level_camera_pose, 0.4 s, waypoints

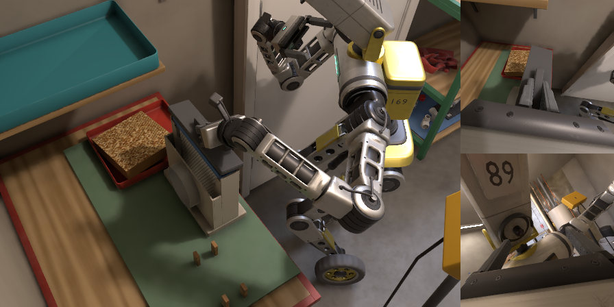R 238 842 1071, 66 -35 -67, -59 32 -74, 110. L -66 904 801, -51 59 62, 83 15 54, 15. Base. Camera 1197, 0 78 62, 100 0 0
R559710518566465433441532426110 L483726450449559562583515554015 B500500500

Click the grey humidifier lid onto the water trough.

L484728450449559562583515554000
